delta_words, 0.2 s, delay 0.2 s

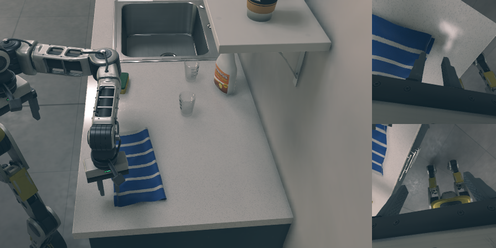R -392 733 739, 0 100 0, -63 0 -78, 110. L -178 957 728, 0 100 0, -95 0 -32, 31. Camera 1915, 3 69 72, 100 -4 0

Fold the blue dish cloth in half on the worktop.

R right 0 L right 25 up 6 near 5 ccw 26
